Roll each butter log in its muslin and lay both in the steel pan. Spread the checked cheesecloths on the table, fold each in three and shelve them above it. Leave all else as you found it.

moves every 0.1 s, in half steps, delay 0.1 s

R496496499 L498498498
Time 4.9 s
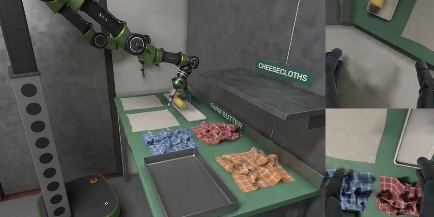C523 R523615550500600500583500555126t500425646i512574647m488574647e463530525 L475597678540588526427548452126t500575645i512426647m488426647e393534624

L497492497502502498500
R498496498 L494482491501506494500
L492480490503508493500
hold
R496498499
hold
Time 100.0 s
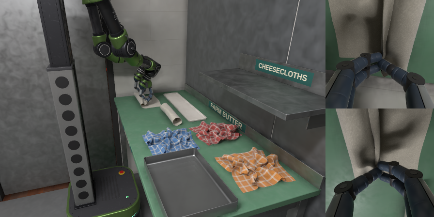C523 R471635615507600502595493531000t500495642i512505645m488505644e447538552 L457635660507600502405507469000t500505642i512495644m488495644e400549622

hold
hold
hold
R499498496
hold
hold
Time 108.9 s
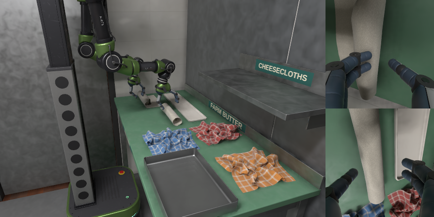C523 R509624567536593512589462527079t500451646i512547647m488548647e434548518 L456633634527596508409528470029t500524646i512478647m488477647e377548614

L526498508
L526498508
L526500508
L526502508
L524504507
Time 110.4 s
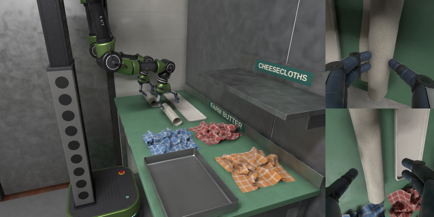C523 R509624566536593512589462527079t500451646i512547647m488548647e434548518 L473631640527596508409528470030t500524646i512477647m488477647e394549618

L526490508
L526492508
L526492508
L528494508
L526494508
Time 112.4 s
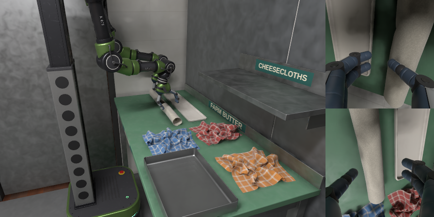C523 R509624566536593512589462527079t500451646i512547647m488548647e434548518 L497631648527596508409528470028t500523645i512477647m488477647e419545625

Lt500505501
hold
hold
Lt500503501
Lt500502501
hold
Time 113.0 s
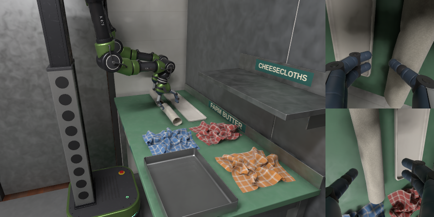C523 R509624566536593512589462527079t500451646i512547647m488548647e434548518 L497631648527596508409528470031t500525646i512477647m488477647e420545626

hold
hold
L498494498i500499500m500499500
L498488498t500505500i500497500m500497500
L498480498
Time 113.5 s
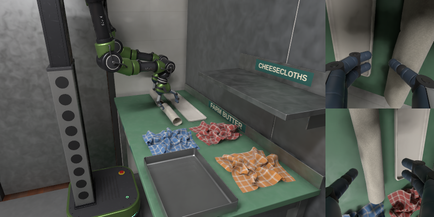C523 R509624566536593512589462527079t500451646i512547647m488548647e434548518 L497631648527596508409528470032t500526646i512477647m488477647e419545625

L498476498i500496500m500497500
L496478499502500498500i500496500m500496500
L491482498501500496500t500502500i500495500m500495500
L489484496t500503500i500495500m500495500
L487484495501500496500
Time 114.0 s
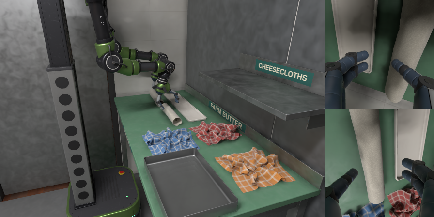C523 R509624567536593512589462527079t500451646i512547647m488548647e434548518 L496627647528596509409529470042t500531646i512471647m488471647e417545625

L485488495503500495500t500505500i500495500m500495500
L482492494503500495500t500503500i500497500m500497500
L485494495t500506500i500494500m500494500
L482498494501500496500t500503500i500497500m500497500
L482498494t500506500i500494500m500494500
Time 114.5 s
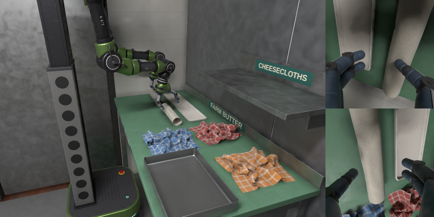C523 R509624566536593512589462527079t500451646i512547647m488548647e434548518 L493625646531595510410532471054t500537646i512465647m488465647e411547623

L480500494t500503500i500497500m500496500
L480500492t500507500i500493500m500493500
L478500493t500504500i500496500m500496500
L475502491t500507500i500493500m500493500
L475502491502500498500t500504500i500496500m500496500
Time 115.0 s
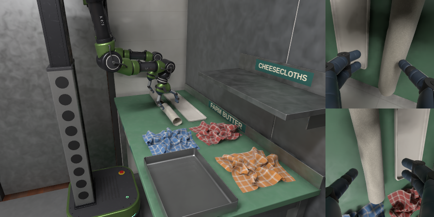C523 R509624566536593512589462527079t500451646i512547647m488548647e434548518 L489625645532594510410533471068t500543646i512458647m488458647e407548622

L478502493t500505500i500495500m500495500
L482504494
L489502496
hold
hold
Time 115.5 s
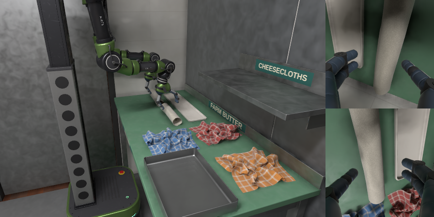C523 R509624566536593512589462527079t500451646i512547647m488548647e434548518 L486626644533594511411535471079t500549646i512453647m488453647e402548620

hold
R498506498498500502500 L498504500498502500500
R498514498t500501500 L498512498498502502500
R500524500497500507500t500500499 L498522498499502504500
R500532500497500507500t500500499 L500528498499502506500
R502536502498500509500t500499500 L500532500497502507500
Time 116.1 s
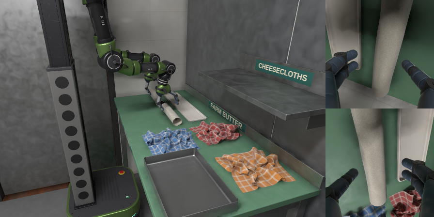C523 R509627566534594510589465528079t500452645i512547647m488548647e435548519 L486628644531594510410533471079t500549646i512453647m488452647e403548621

R500540500498500509500t500500501m500499500 L500534500497502507500
R502540502498500511500 L498536498497502507500t500497500i500503500m500502500
R500538500496500511500t500501500 L500534498499504506500t500501500i500500499m500499500
R500532500 L500528498499504504500t500497500i500503500m500503500
R500524498497500507500 L500520500499502504500t500500499i500499500m500500499
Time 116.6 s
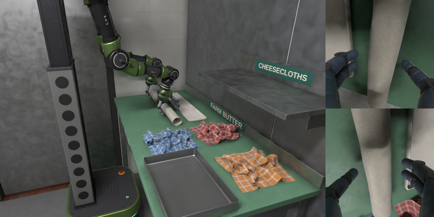C523 R509636567527596509592472528078t500452646i512547647m488547647e442547523 L486636644527596508408528473077t500548646i512454646m488453647e408547622

R500514498 L498512500
Lt500501500m500499500
L498500498
hold
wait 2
Rt500509500i500493500m500492500 Lt500492500i500509500m500508500
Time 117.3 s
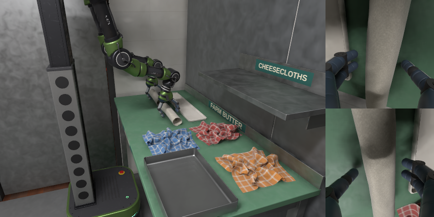C523 R509638567524597508592474529078t500452645i512547647m488547647e445546524 L486638644525597507407526473078t500548646i512453647m488453647e411547623

Rt500512500i500489500m500489500 Lt500489500i500512500m500512500
Rt500512500i500489500m500489500 Lt500489500i500512500m500512500
Rt500512500i500488500m500488500 Lt500488500i500512500m500512500
Rt500511500i500488500m500488500 Lt500488500i500511500m500512500
Rt500503499i500497499m500498499 Lt500496499i500503499m500503499
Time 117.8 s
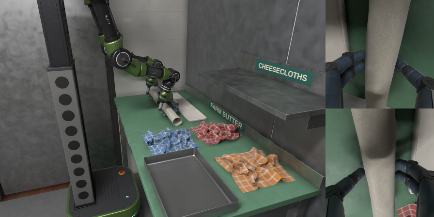C523 R510638567524597508592474529050t500467646i512534647m488534647e445546524 L486638644525597507407526473050t500535646i512467647m488467647e411547623

Rt500508498i500493498m500493498 Lt500490497i500507498m500507498
Rt500514496i500489497m500489497 Lt500484496i500511498m500511498
Rt500515497i500488498m500488498 Li500512498m500512498
hold
hold
hold
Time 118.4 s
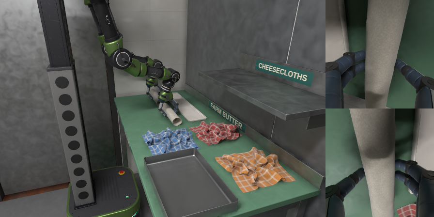C523 R510638567524597508592474529049t500467645i512534647m488534647e445546524 L486638644525597507407526473049t500534645i512468647m488467647e411547623

hold
hold
L498496500
hold
hold
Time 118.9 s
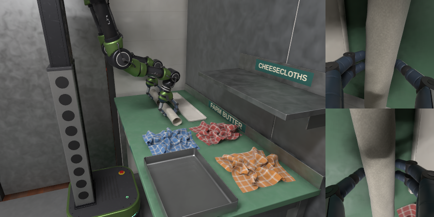C523 R510638567524597508592474529049t500467645i512534647m488534647e445546524 L486638644525597507407526473049t500534645i512468647m488467647e411547623

hold
L498498498
hold
hold
hold
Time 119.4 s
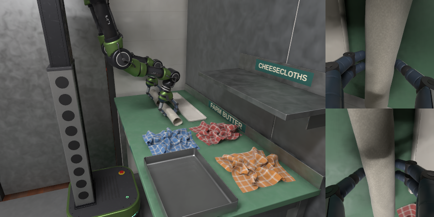C523 R510638567524597508592474529049t500467645i512533647m488534647e445546524 L486638644525597507407526473049t500534645i512468647m488468647e411547623

hold
hold
hold
hold
hold
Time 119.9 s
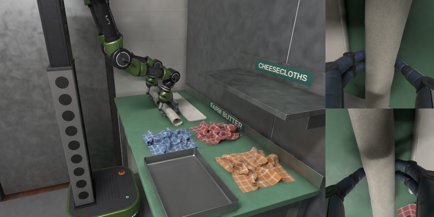C523 R510638567524597508592474529049t500467645i512533647m488534647e445546524 L486638644525597507407526473049t500534645i512468647m488468647e411547623

hold
hold
hold
hold
hold
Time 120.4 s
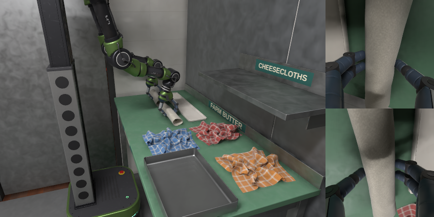C523 R510638567524597508592474529049t500467645i512533647m488534647e445546524 L486638644525597507407526473049t500534645i512468647m488468647e411547623

hold
R498486498500500498500 L498486498
R498474498502498498500 L498472498500498498500
R496456499501498496500 L498454498501496496500
R496444499503498493500 L496442499503494493500
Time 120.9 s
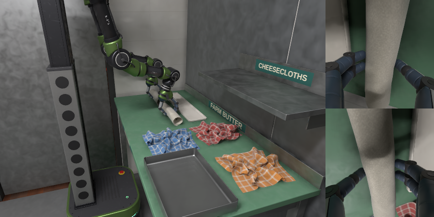C523 R510636567525596508592474529049t500467645i512533647m488534647e444547524 L486636644526596507408527473049t500534645i512468647m488468647e410547623

R495438497502498491500 L495438497502496491500
R493438495502498491500 L493438495502496491500
R486442493502500491500 L490440492502498491500
R481446490504500491500 L487444489504500491500
R474448483504500489500 L482442482504500489500
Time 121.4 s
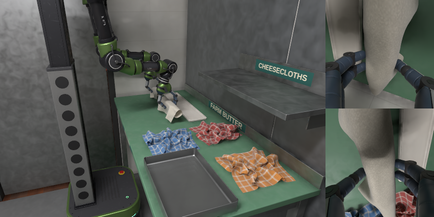C523 R508624566531595510590468529049t500467645i512533647m488534647e437548520 L485623643531595510410532470047t500533645i512468647m488470647e402548620

R464448477504500489500 L474444475504500489500
R455450473504500489500 L469446470504500489500
R450452470504500489500 L465450465504500489500
R443458466504500489500 L461454462504500489500
R443460464504500489500 L458458460504500489500
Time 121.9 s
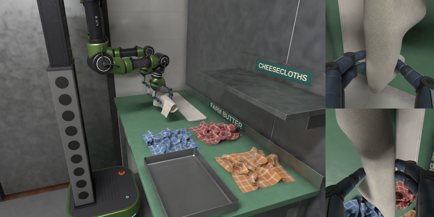C523 R500613561538592513587460528049t500467645i512533647m488534647e425549512 L480612638538592512413540472046t500533645i512468647m488470647e391549617

R447466467502500491500 L463464463504500491500
R457474473503500493500 L471472470503500493500
R472484484501500496500 L482484482501500496500
hold
Lt500486497
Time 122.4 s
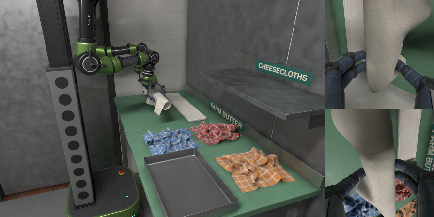C523 R491608555543589514585455528049t500467645i512533647m488534647e412547503 L473606631543589514415545473046t500533645i512468647m488470647e379548616

hold
hold
L498496498m500510498
hold
hold
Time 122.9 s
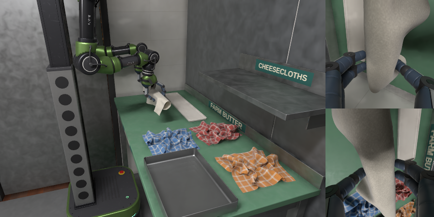C523 R492608556543589514585455528049t500467645i512533647m488534647e412547502 L474607631543589514415545472046t500533645i512468647m488470647e379548616

R498498498
hold
hold
hold
hold
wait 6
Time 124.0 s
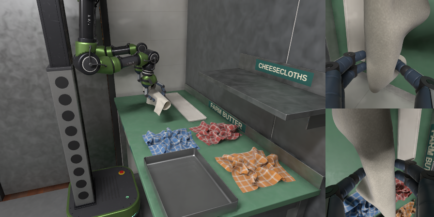C523 R491608555543589514585455528049t500467645i512533647m488534647e412547502 L474606631543589514415545472046t500533645i512468647m488470647e379548616

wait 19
Lt500485497
hold
hold
hold
Li500512497
hold
hold
hold
hold
hold
hold
hold
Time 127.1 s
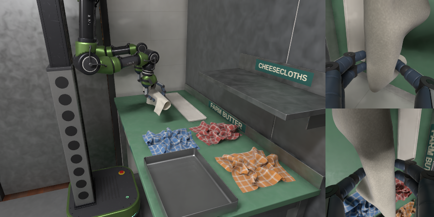C523 R491608555543589514585455528049t500467645i512533647m488534647e412547502 L474606631543589514415545472046t500532645i512468647m488470647e379548616

hold
hold
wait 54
L502504502500500502500
L509512502503500505500
L515524505504500509500
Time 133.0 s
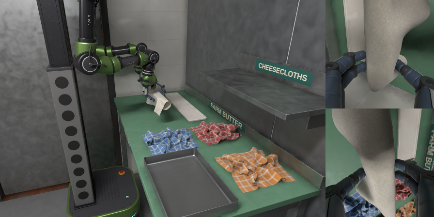C523 R491608555543589514585455528049t500467645i512533647m488534647e412547502 L474607631543589514415545472045t500532645i512468647m488471647e379548616

L517532504505500511500i500513498
L517538504505498513500
L515538503505498515500
L511538502505500515500i500513497
L506538501505500515500t500486496m500509498
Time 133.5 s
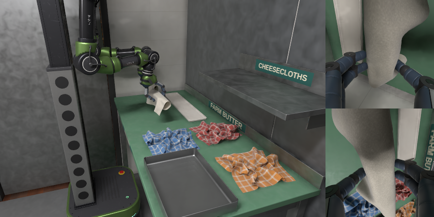C523 R492608555543589514585455528049t500467645i512533647m488534647e412547502 L477614632535592517412539473044t500531645i512468647m488472647e388549617

L504540501505500515500t500490498i500510498m500507499
L500542500505498515500t500507503i500495502m500495502
L498534498503498512500m500494502
L498520498
hold
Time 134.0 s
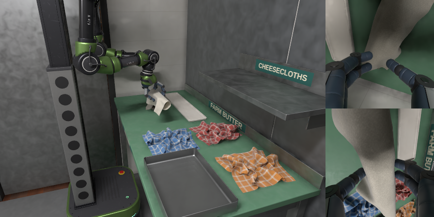C523 R491608555543589514585455528049t500467645i512533647m488534647e412547502 L478623633525595521408530474028t500523645i512477646m488477646e396549618

Li500499500
Lt500501500
hold
hold
hold
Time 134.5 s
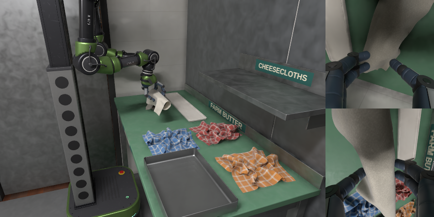C523 R491608555543589514585455528049t500467645i512533647m488534647e412547502 L478624633524595521408529474035t500527646i512474647m488475647e397549618

hold
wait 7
R500504500498500502500
R500512502499500504500
R503522503498500509500
R503530505496500511500
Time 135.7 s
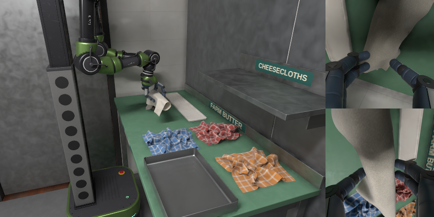C523 R492609556541590514585456528049t500467645i512533647m488534647e413547503 L478624633524595521408529474035t500527646i512474647m488475647e397549618

R503534505495500513500
R501536504495500513500
R501536504495500513500
R499538504497500513500
R499536504497500513500
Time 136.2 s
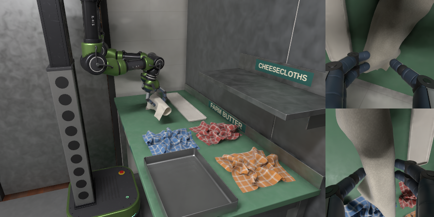C523 R492617557533594511589466529049t500467645i512533647m488534647e418548507 L478624633524595521408529474035t500527646i512474647m488475647e397549618

R497538503495500515500
R497536503495500515500
R495538503493500516500
R493536504495500515500
R491536504496500517500
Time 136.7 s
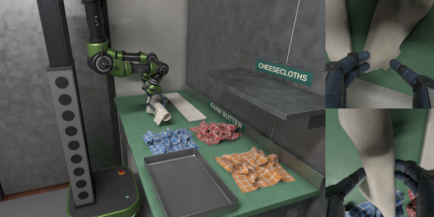C523 R492626557522597507592477530049t500467645i512533647m488534647e425549512 L478624633524595521408529474035t500527646i512474647m488475647e397549618

R488532503495500515500
R484530500495500513500
R478528495494500512500
R471526490496500511500
R469524489496500511500
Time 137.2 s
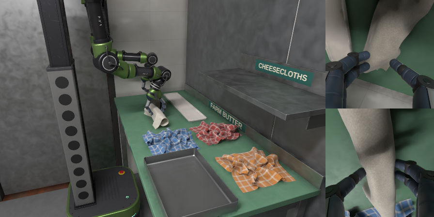C523 R489634557511599503594488531049t500467645i512533647m488534647e430549515 L478624633524595521408529474035t500527646i512474647m488475647e397549618

R467522489496500511500
R474516492498500511500
R478512493498500509500
hold
hold
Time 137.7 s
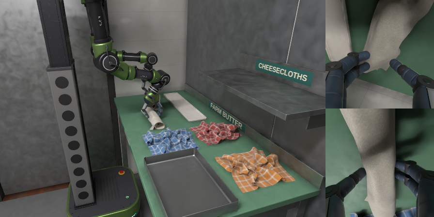C523 R483638556504600502595496531048t500468645i512533647m488534647e431549516 L478624633524595521408529474035t500527646i512474647m488475647e397549618

hold
hold
hold
hold
hold
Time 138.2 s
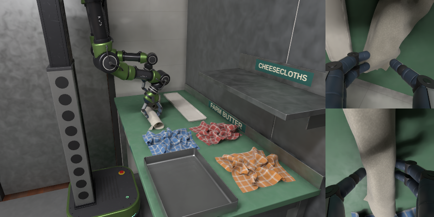C523 R483638555503600501595496531048t500468645i512533647m488534647e431549516 L478624633524595521408529474035t500527646i512474647m488475647e397549618

hold
hold
hold
hold
hold
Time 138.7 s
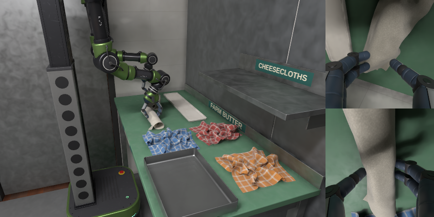C523 R483638555503600501595496531048t500468645i512533647m488534647e431549516 L478624633524595521408529474035t500527646i512474647m488475647e397549618

hold
hold
hold
hold
hold
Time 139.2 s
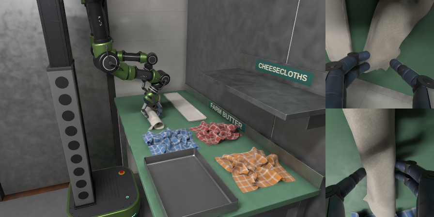C523 R483638555503600501595496531048t500468645i512533647m488534647e431549516 L478624633524595521408529474035t500527646i512474647m488475647e397549618

hold
hold
hold
hold
hold
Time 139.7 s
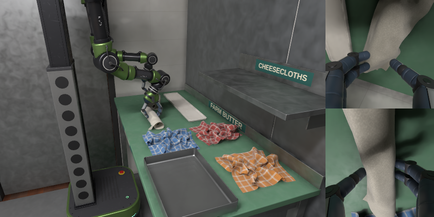C523 R483638555503600501595496531048t500468645i512533647m488534647e431549516 L478624633524595521408529474035t500527646i512474647m488475647e397549618

hold
hold
hold
hold
hold
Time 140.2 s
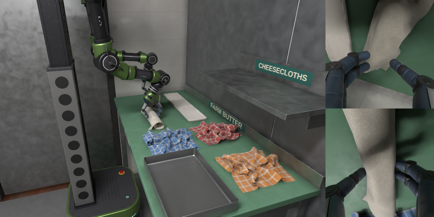C523 R483638555503600501595496531048t500468645i512533647m488534647e431549516 L478624633524595521408529474035t500527646i512474647m488475647e397549618

hold
hold
hold
hold
hold
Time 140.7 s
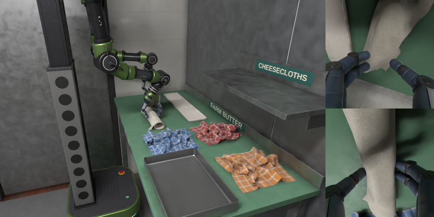C523 R483638555503600501595496531048t500468645i512533647m488534647e431549516 L478624633524595521408529474035t500527646i512474647m488475647e397549618

hold
hold
hold
hold
hold
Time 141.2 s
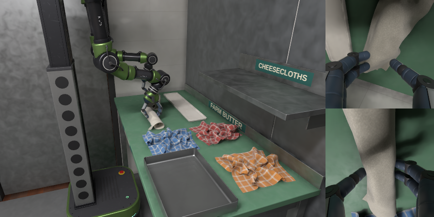C523 R483638555503600501595496531048t500468645i512533647m488534647e431549516 L478624633524595521408529474035t500527646i512474647m488475647e397549618

hold
hold
R498504498t500513497i500490498m500489498
Rt500504499i500498499m500497499
Rt500492500i500508500m500507500
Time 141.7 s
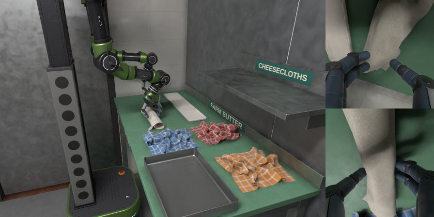C523 R483638555503600501595496531048t500468645i512533647m488534647e431549516 L478624633524595521408529474035t500527646i512474647m488475647e397549618

Rt500486500i500512500m500511500
R498502498t500484500i500512500m500512500
Rt500491500i500507500m500507500
hold
hold
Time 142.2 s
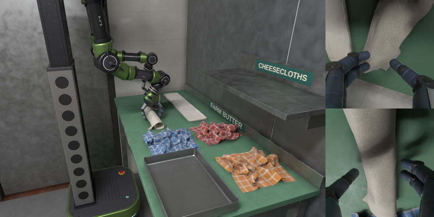C523 R483638555503600501595496531075t500453645i512545647m488545647e431549516 L478624633524595521408529474035t500527646i512474647m488475647e397549618

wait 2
R498492498502500498500 L496500499500502500500t500502500i500498500m500498500
R498484498503500495500 L493502497498506500500t500504500i500496500m500496500
R498472498502500491500 L489502496496512501500t500504500i500496500m500495500
R498466498504500489500 L485504495494514499500t500503500i500497500
R496466499503500487500 L482504494494516499500t500505500i500495500m500495500
